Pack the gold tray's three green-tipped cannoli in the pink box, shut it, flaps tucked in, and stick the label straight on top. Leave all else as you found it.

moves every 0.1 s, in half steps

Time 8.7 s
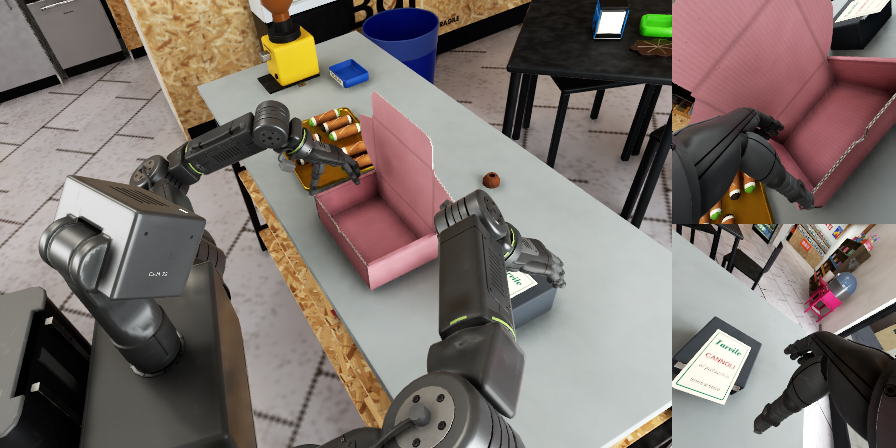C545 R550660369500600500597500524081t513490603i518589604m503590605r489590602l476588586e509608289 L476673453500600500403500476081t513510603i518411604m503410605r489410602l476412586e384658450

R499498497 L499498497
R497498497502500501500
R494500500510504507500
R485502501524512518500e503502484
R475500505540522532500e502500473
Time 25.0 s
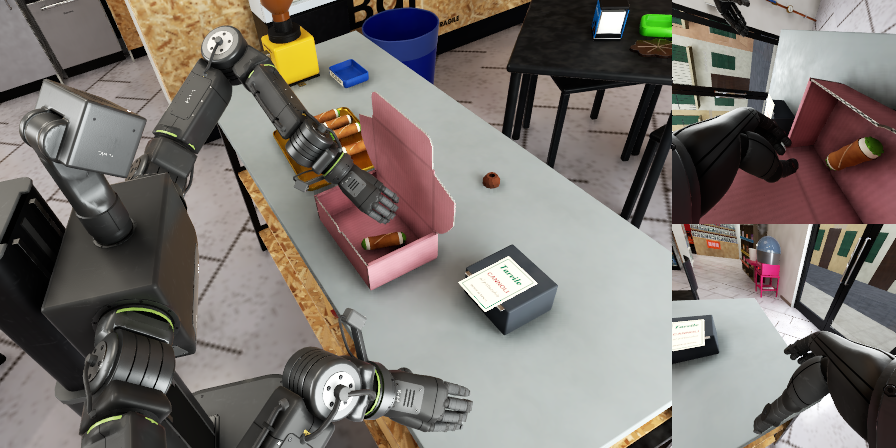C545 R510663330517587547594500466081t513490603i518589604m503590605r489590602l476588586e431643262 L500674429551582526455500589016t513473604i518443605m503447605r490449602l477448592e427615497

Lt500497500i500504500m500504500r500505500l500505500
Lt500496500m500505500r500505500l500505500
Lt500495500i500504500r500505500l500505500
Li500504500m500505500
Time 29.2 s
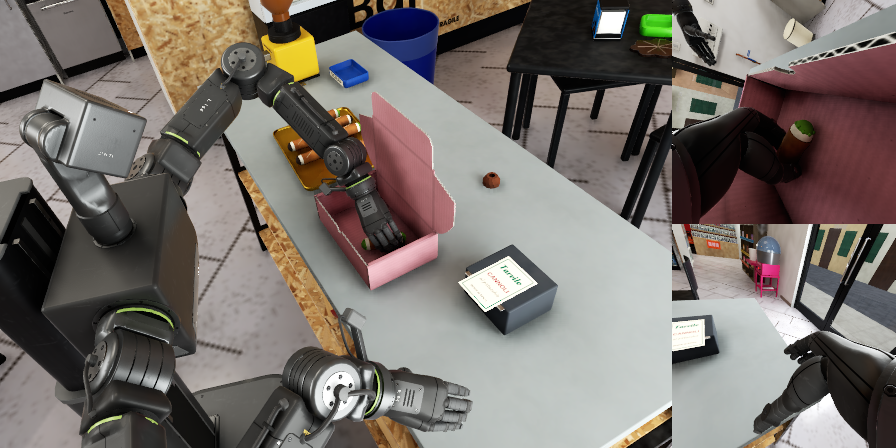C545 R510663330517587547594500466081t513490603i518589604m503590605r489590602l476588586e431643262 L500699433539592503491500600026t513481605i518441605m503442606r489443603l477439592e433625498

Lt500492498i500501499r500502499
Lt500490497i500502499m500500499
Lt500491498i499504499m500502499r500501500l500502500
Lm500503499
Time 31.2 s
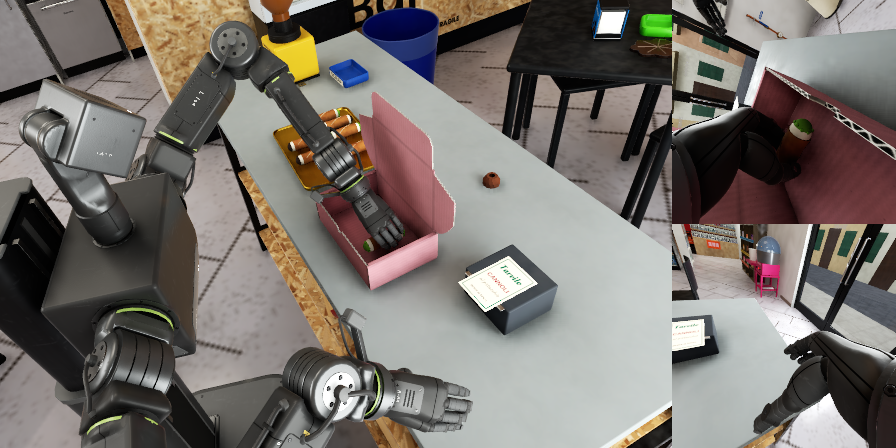C545 R510664330517587547594500466081t513490603i518589604m503590605r489590602l476588586e431643262 L500695430536592515464499593025t513479605i517441605m503442605r489443602l477445592e435609488

L501518496498482499500
L501524498499486497500
L500520500
hold
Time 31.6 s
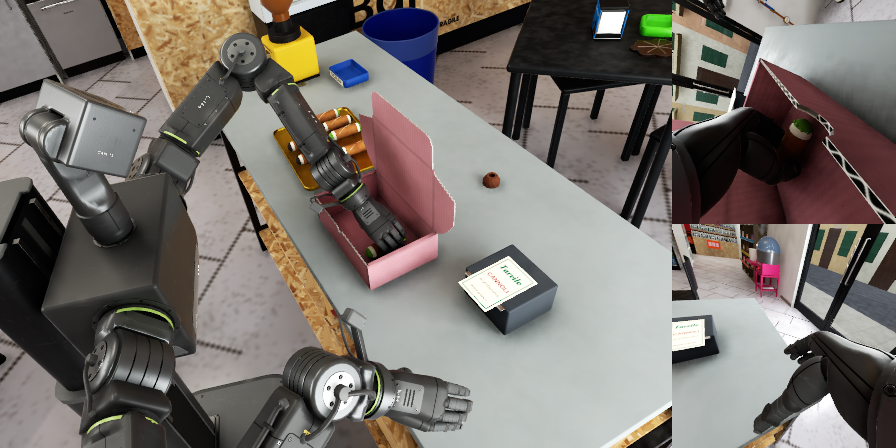C545 R510664330517587547594500466081t513490603i518589604m503590605r489590602l476588586e431643262 L501699430535592518456500590025t513479605i517441605m503442605r489443602l477445592e436618492

L497502501t498493498r501502499
hold
hold
hold
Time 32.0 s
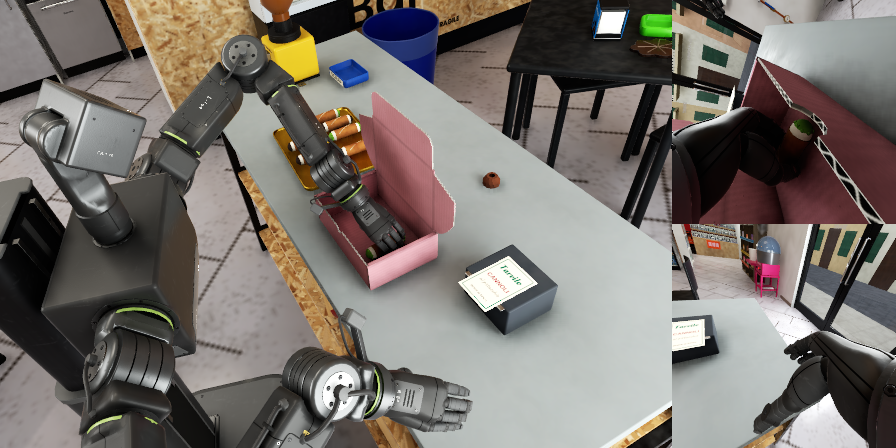C545 R510663330517587547594500466081t513490603i518589604m503590605r489590602l476588586e431643262 L501699430535592518455500590025t512479604i517442605m503442605r490443602l477445592e436619493

Lr500501500
hold
hold
hold
Lt500496500i500502500m500501500r500501500
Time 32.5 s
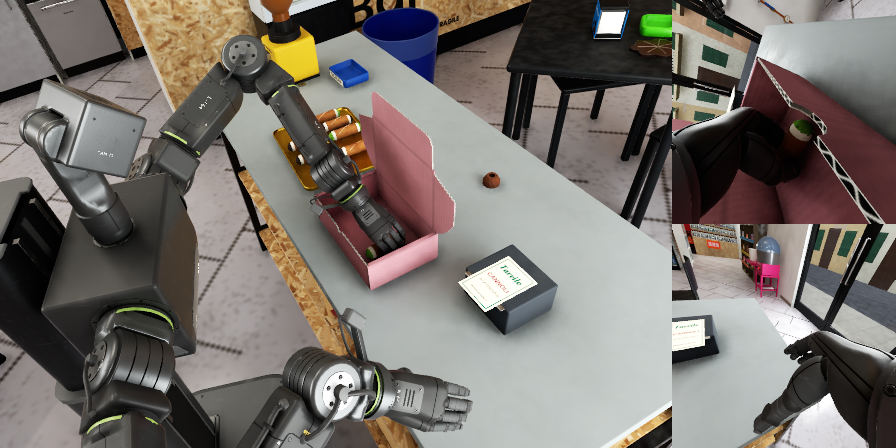C545 R510663330517587547594500466081t513490603i518589604m503590605r489590602l476588586e431643262 L501699430535592517455500590025t512479604i517442605m503442605r490443602l477445592e436619493

Lt501500500i500501500m500501500r500501500
Lt500501500i500499500m500499500r500499500l500499500
Lt500501500i500498500m500498500r500498500l500498500
Lt500502500i500497500m500497500r500497500l500497500
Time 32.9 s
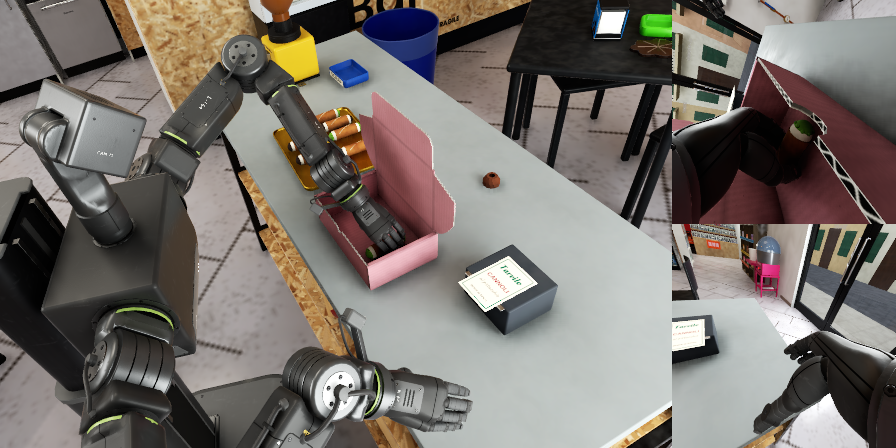C545 R510663330517587547594500466081t513490603i518589604m503590605r489590602l476588586e431643262 L501699430535592518455500590028t512481605i517440605m503441605r490442602l477444592e436619493

Lt500503500i500497500m500497500r500496500l500496500
Lt500506500i500494500m500494500r500492500l500490500
Li500496500l500489500
hold
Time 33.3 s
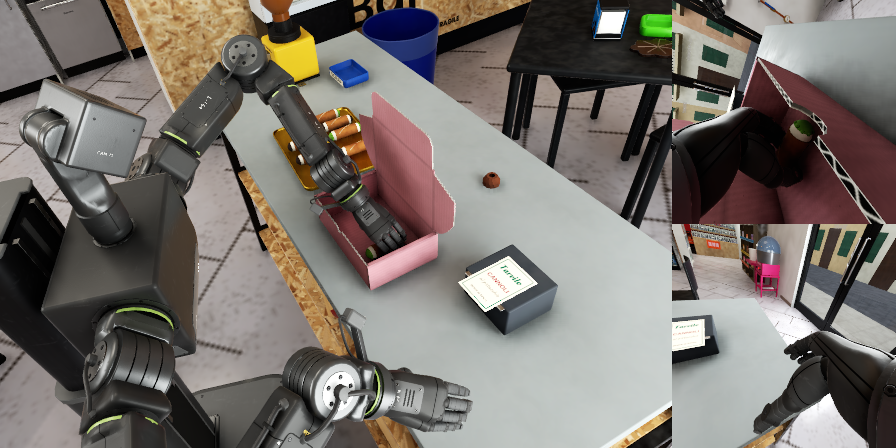C545 R510663330517587547594500466081t513490603i518589604m503590605r489590602l476588586e431643262 L501699430535592518455500590038t512486605i517435605m503435606r490435603l477435592e436619493

hold
hold
Li500499500
hold
L497498501
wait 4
L497480501
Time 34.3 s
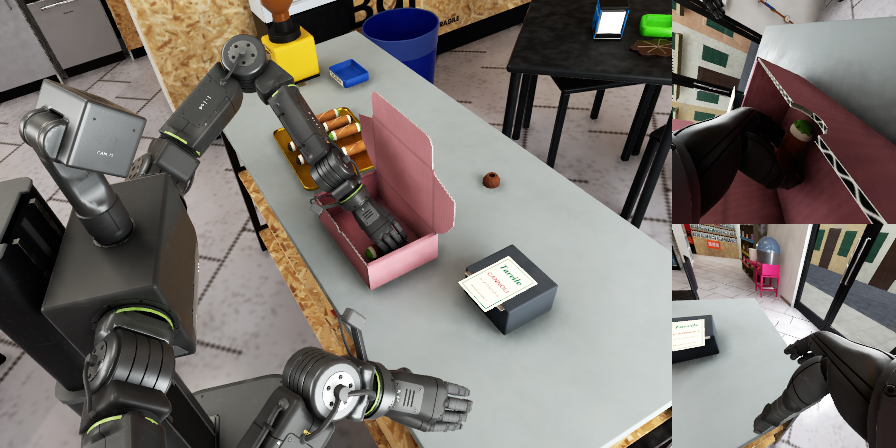C545 R510663330517587547594500466081t513490603i518589604m503590605r489590602l476588586e431643262 L501699430535592517455500590041t512487605i517434605m503434606r490433602l477432592e436619493

L497448501e482456490
L493412508e462452501
L486392519e441460519
L474394542e422480540
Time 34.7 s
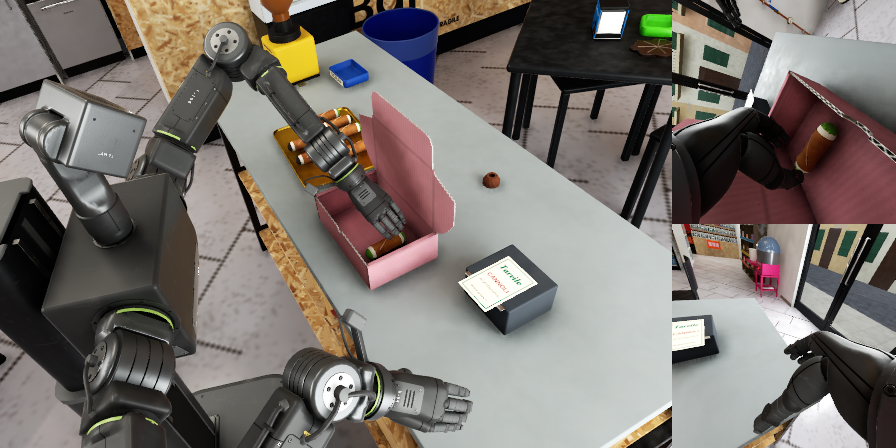C545 R510664330517587547594500466081t513490603i518589604m503590605r489590602l476588586e431643262 L500684432536592518455500589041t512488605i517434605m503434606r490433602l477431592e430612493

L461412569501502498500e408504559
L449440595503502497500e395532574
L442466610503502497500
L440486617503502497500
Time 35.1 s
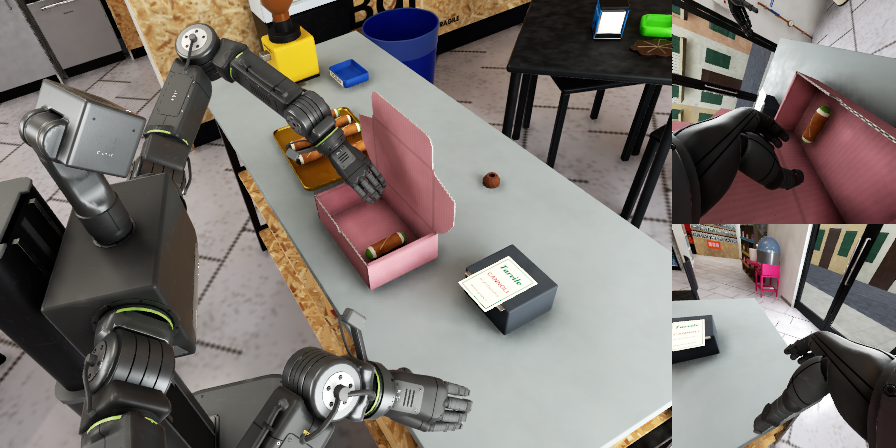C545 R510663330517587547594500466081t513490603i518589604m503590605r489590602l476588586e431643262 L492674446538591518456500590041t512488605i517434605m503434606r490433602l477431592e412615505

L439496619503502497500
L439498619503500497500
L439498619503500497500
L440498617503502497500
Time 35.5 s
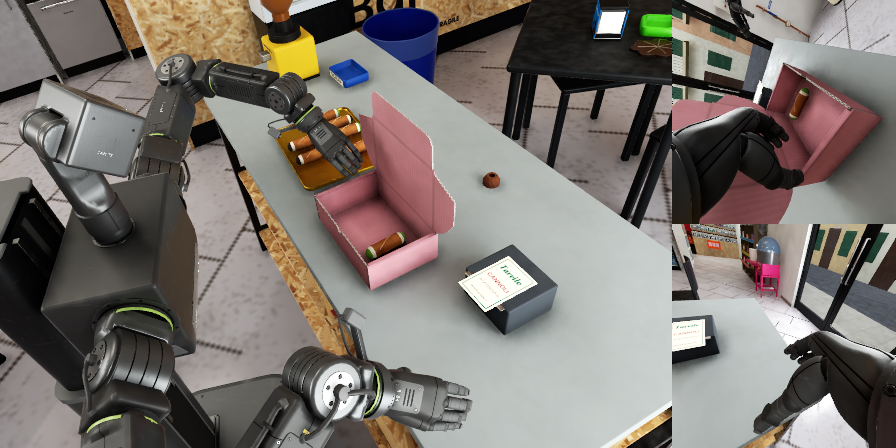C545 R510663330517587547594500466081t513490603i518589604m503590605r489590602l476588586e431643262 L480672469541589519457501590041t512488605i517434605m503434606r490433602l477431592e391634515

L440500617504502495500
L445504621
L454508624504500495500e450602486
L468516626506502495500e462568486
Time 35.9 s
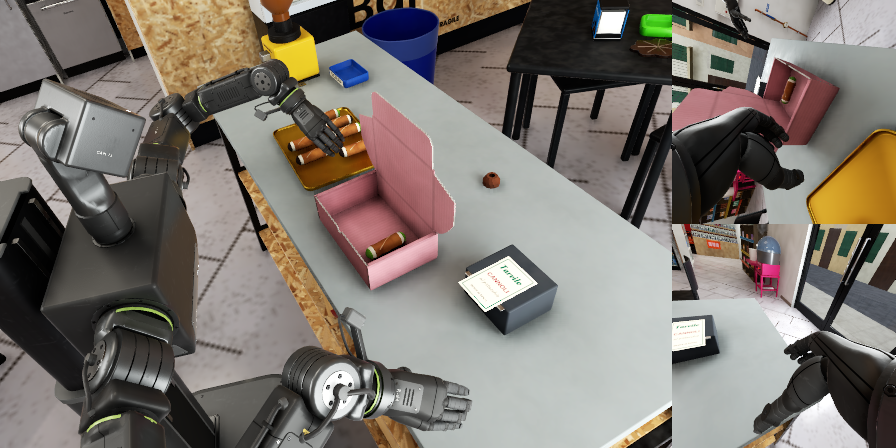C545 R510663330517587547594500466081t513490603i518589604m503590605r489590602l476588586e431643262 L472673490545588518459502591041t512488605i517434605m503434606r490433602l477431592e378658515

L482524629506502495500e478542489
L499530630506502495500
L512536628506500494500
L521542626506500494500
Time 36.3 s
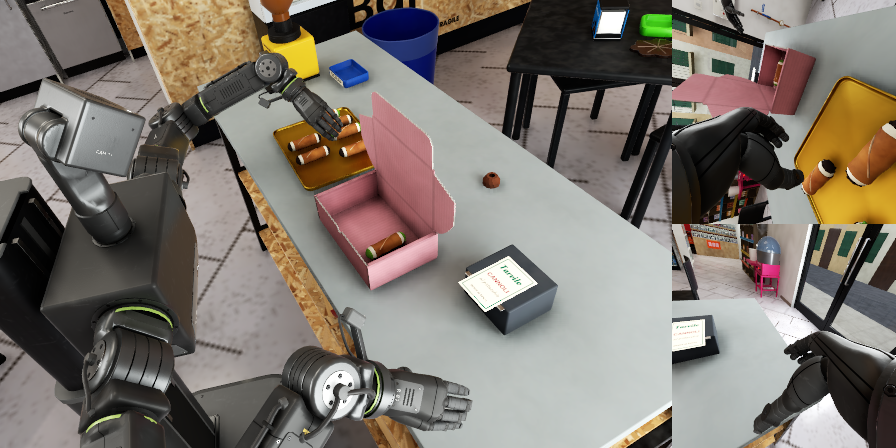C545 R510663330517587547594500466081t513490603i518589604m503590605r489590602l476588586e431643262 L472678513549585519461501592041t512488605i517434605m503434606r490433602l477431592e375664513

L526542624506502494500
L526542617506502494500
L523538606506500494500
L516528583506498494500
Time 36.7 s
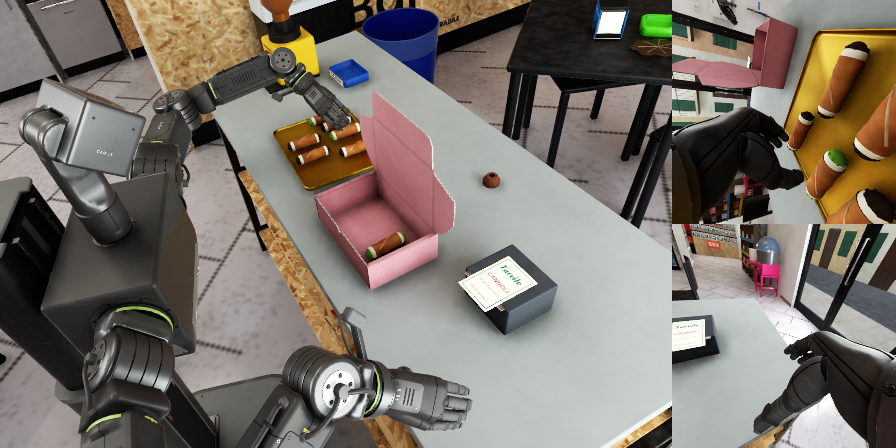C545 R510663330517587547594500466081t513490603i518589604m503590605r489590602l476588586e431643262 L476685530552583520463501593041t512488605i517434605m503434606r490433602l477431592e380656515

L506514548
L500504521
hold
hold
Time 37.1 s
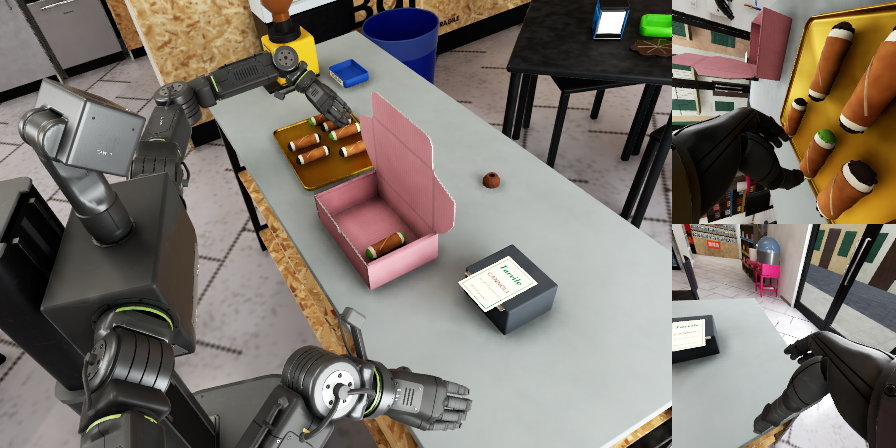C545 R510663330517587547594500466081t513490603i518589604m503590605r489590602l476588586e431643262 L477687537553582522462500593041t512488605i517434605m503434606r490433602l477431592e382651516

hold
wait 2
L499498496
hold
hold
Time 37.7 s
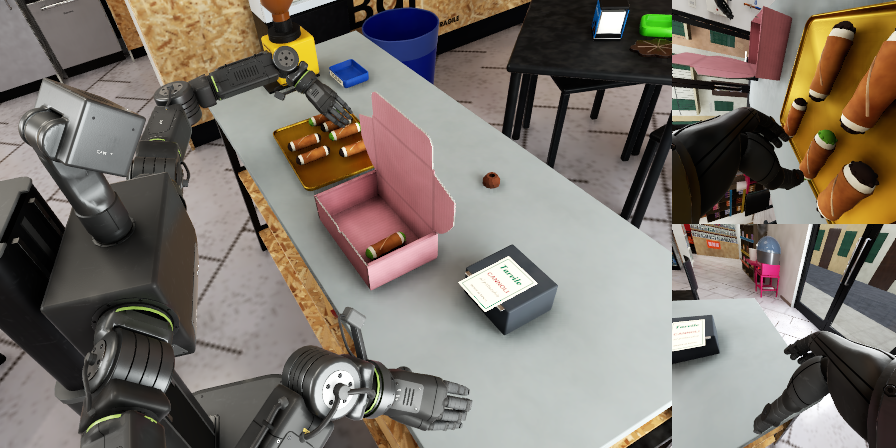C545 R510663330517587547594500466081t513490603i518589604m503590605r489590602l476588586e431643262 L478687536553582522462500592041t512488605i517434605m503434606r490433602l477431592e382651516

hold
L502518501
L507536504500498500500
L511546506500496500500
L511544506
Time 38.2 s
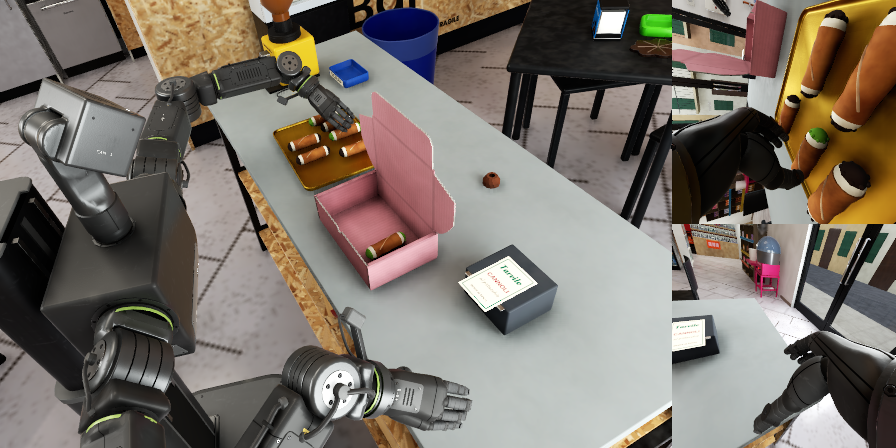C545 R510663330517587547594500466081t513490603i518589604m503590605r489590602l476588586e431643262 L479692537553582522461500592041t512488605i517434605m503434606r490433602l477431592e384647516

L507540504
L506534502
L504522501
hold
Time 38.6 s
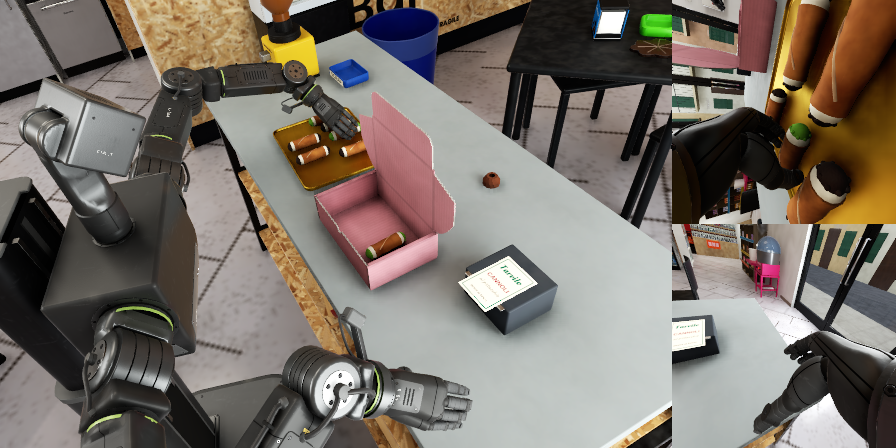C545 R510663330517587547594500466081t513490603i518589604m503590605r489590602l476588586e431643262 L480698538553582523460500592041t512488605i517434605m503434606r490433602l477431592e388642516

hold
hold
Lt500497500i500502500m501503500r500503500l500501500
Lt500495500i500505500m501506500r500505500l500504500
Lt500495500r500505500
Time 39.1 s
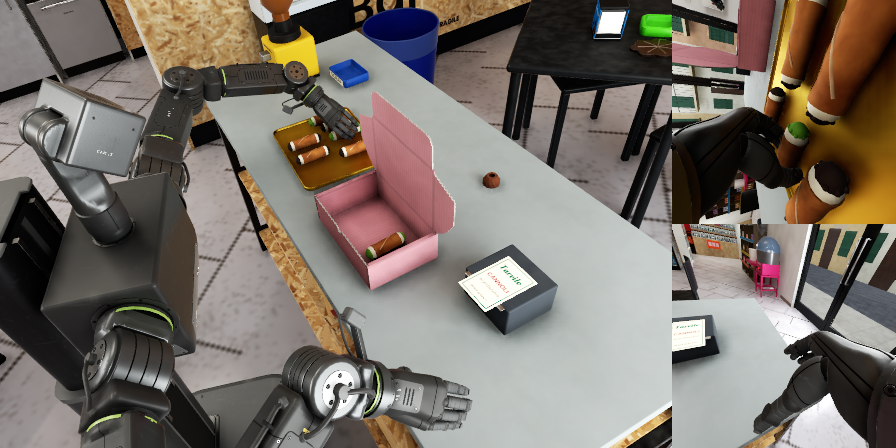C545 R510663330517587547594500466081t513490603i518589604m503590605r489590602l476588586e431643262 L481699538553582523460500592034t512484605i517437605m504438606r490437603l477434592e388642516

Lt500495500i500504500m500506500r500506500l500504500
Lt500495500i500504500m500506500r500506500l500504500
Lt500495500i500504501m500506500r500506500l500504500
Lt500500499i500504500m500501499r500506500l500504500
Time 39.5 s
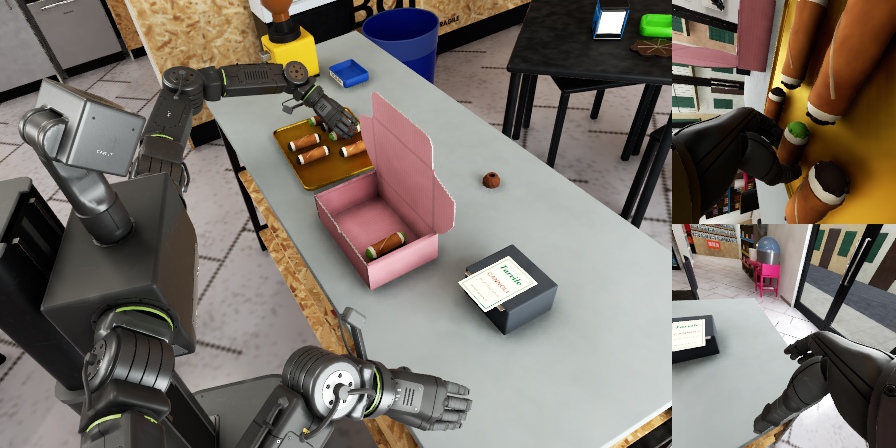C545 R510663330517587547594500466081t513490603i518589604m503590605r489590602l476588586e431643262 L481699538553582523460500592027t512481605i517441606m504443606r490444603l477439592e388642516

Lt500501500i500505500r500506500l500504500
Lr500506500l500505500
Lt501492499i500502500m500503500r500503500l500507500
Lt501488498i500502499m500504500
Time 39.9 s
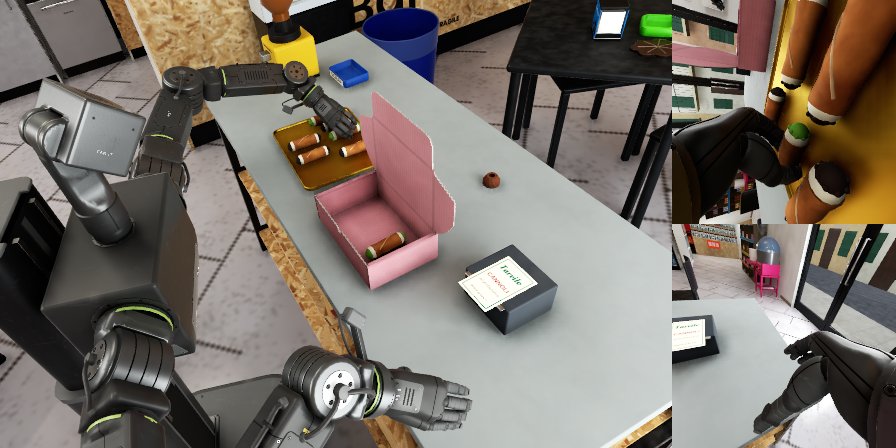C545 R510663330517587547594500466081t513490603i518589604m503590605r489590602l476588586e431643262 L481699538553582523460500592026t513482605i517444606m504443605r489448603l476445592e388642516

hold
Li500504499r500502499
Lt500491498
Lm500504499l500501500
hold
L497496497
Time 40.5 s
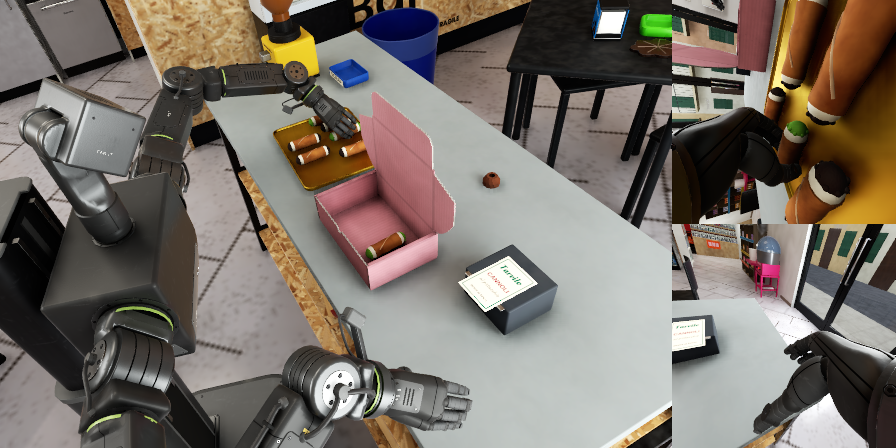C545 R510663330517587547594500466081t513490603i518589604m503590605r489590602l476588586e431643262 L481699538553582523460500592024t513480605i517443606m504444606r489448603l476448592e388642516

L497490497
L499478497
L497456497
L496436492
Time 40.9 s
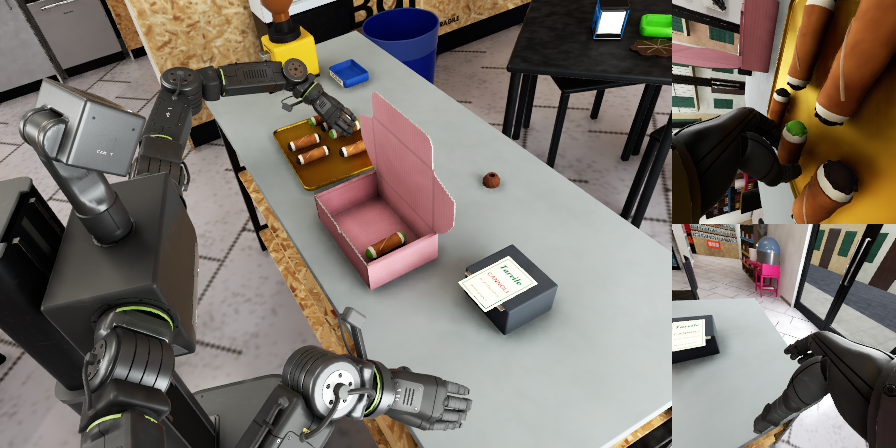C545 R510663331517587547594500466081t513490603i518589604m503590605r489590602l476588586e431643262 L480697538553582523460500592024t513480604i517443606m504444606r489449602l476448592e387643516

L491424476
L485426455e465582497
L479438426
L470452404500498500500t499492498m500504498
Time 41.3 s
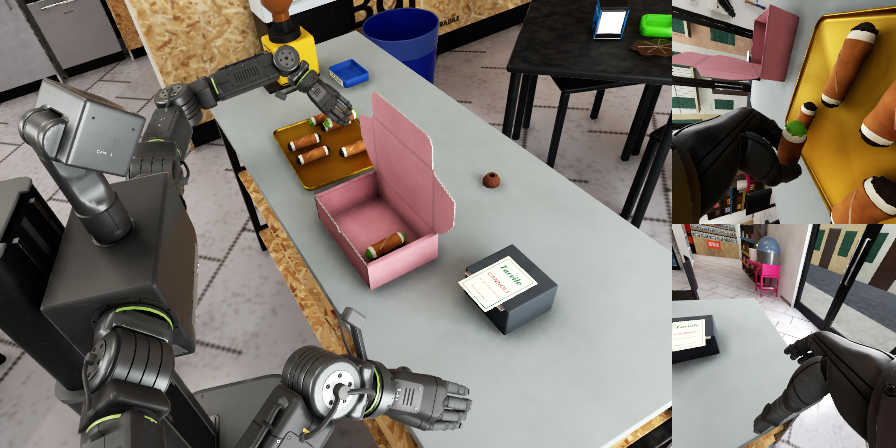C545 R510663330517587547594500466081t513490603i518589604m503590605r489590602l476588586e431643262 L479684533553582523461500592024t513480604i517443606m504444606r489449602l476448592e381655515

L464460390500496500500
L461466385500496500500e463554484
L467470380e468524490
L474474376
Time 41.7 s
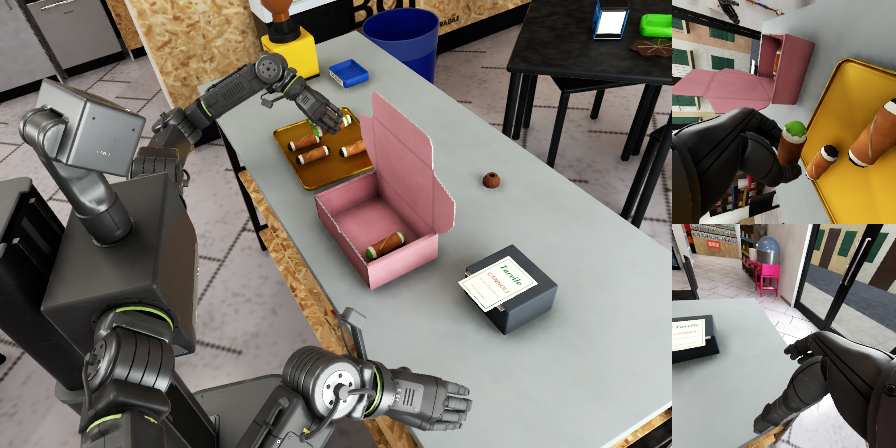C545 R510663330517587547594500466081t513490603i518589604m503590605r489590602l476588586e431643262 L473676511552582525458499591024t513481604i517443606m503444605r489449602l476448592e375667512

L486478372497500501500
L499482372
L513488372498500499500
L525492374498500499500
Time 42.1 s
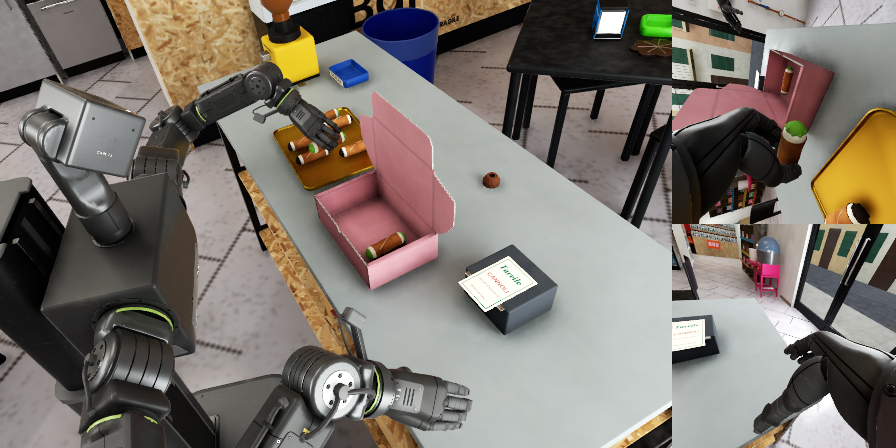C545 R510663330517587547594500466081t513490603i518589604m503590605r489590602l476588586e431643262 L473673489552582525457499590024t513481604i517443606m503444605r489449602l476448592e376664513

L538496376498500499500t498492499
L545500378
L550502382498500499500
L552504382e600330475
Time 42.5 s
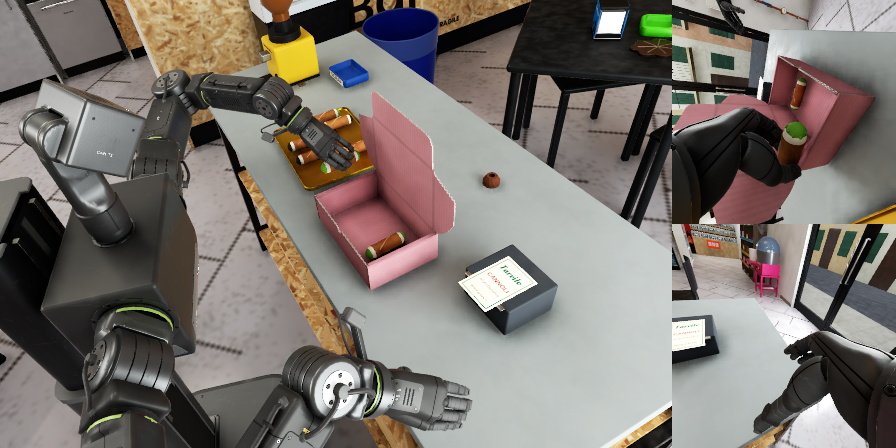C545 R510663330517587547594500466081t513490603i518589604m503590605r489590602l476588586e431643262 L481672468552581526456499590025t512481605i517444605m503444605r489449602l476448592e386640516

L552506382497500501500
L551506380
L548506389
L539506405
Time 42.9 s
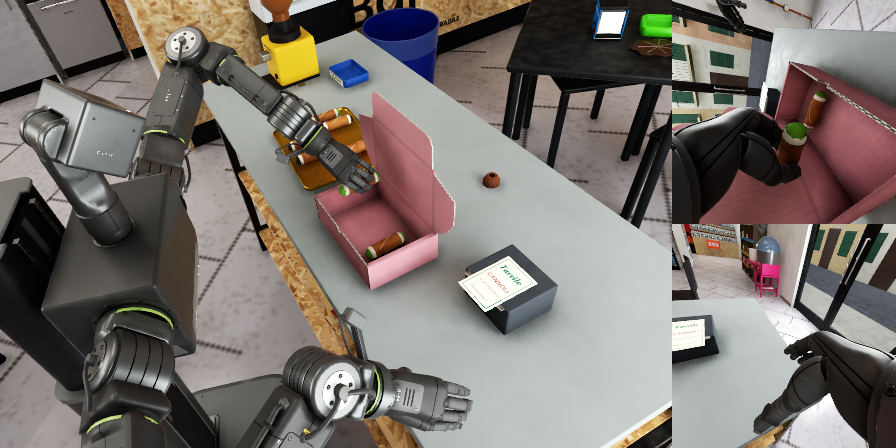C545 R510664330517587547594500466081t513490603i518589604m503590605r489590602l476588586e431643262 L491673449551582527455499589025t512481605i517444605m503444605r489449602l476448592e407616507

L524504438
L508504469
hold
hold
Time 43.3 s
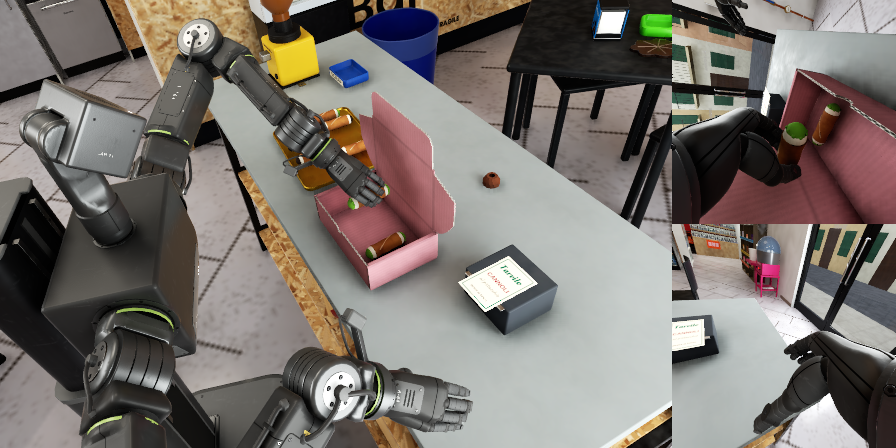C545 R510664330517587547594500466081t513490603i518589604m503590605r489590602l476588586e431643262 L494673441551582526455499589025t512481605i517444605m503444605r489449602l476448592e415612502

hold
hold
hold
L499500502
hold
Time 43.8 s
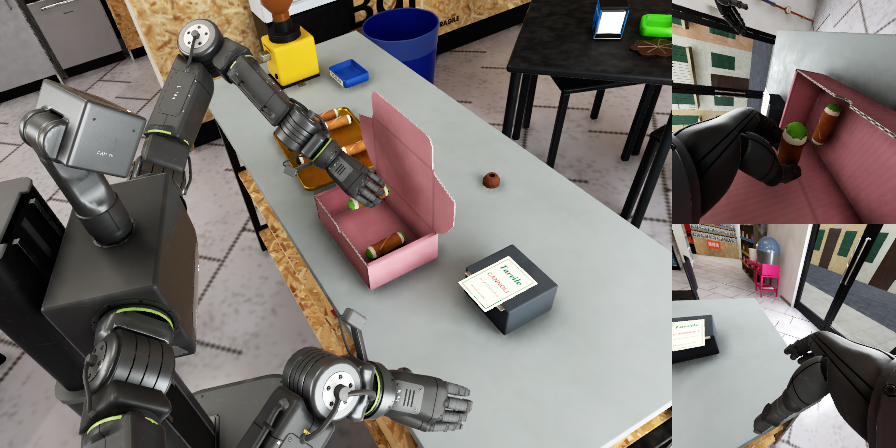C545 R510663330517587547594500466081t513490603i518589604m503590605r489590602l476588586e431643262 L494673441551582526456500590025t512481605i517444605m503444605r489449602l476448592e415612502

hold
hold
L499530502
L501560503
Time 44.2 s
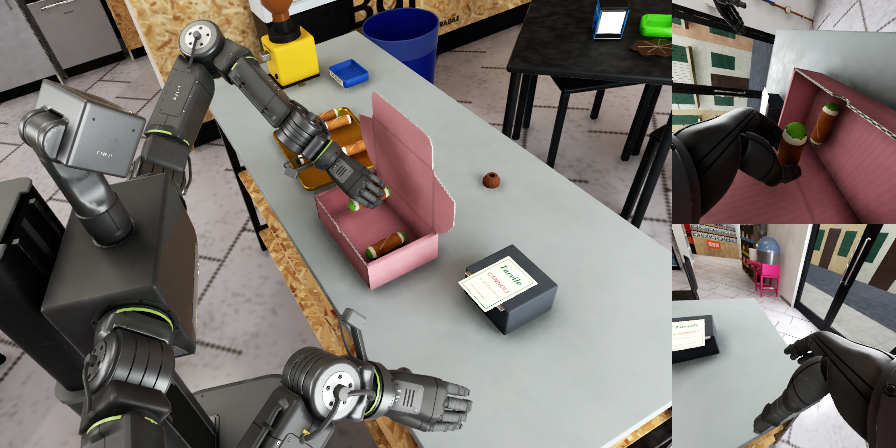C545 R510663330517587547594500466081t513490603i518589604m503590605r489590602l476588586e431643262 L494676441551582526456500590025t512481605i517444605m503444605r489449602l476448592e415613502

L501578503
L501576503
L499572502t500491498
L497568501e527534500
